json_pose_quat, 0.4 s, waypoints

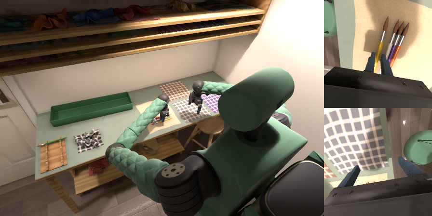R 647 -364 108, 0 1 -100, -100 9 0, 110. L 728 -123 24, 0 0 -100, 100 -9 0, 17. Base. Camera -77 426 1045, 61 -41 -68, -52 -85 4
{"right": {"position": [0.647, -0.364, 0.108], "rotation": [0.000, -0.673, 0.740, 0.003], "gripper": 0.110}, "left": {"position": [0.728, -0.123, 0.024], "rotation": [0.001, -0.740, -0.673, 0.001], "gripper": 0.017}, "base": [0.000, 0.000, 0.000]}

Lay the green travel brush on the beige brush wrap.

{"left": {"position": [0.729, -0.104, 0.060], "rotation": [0.002, -0.740, -0.673, 0.001], "gripper": 0.021}}
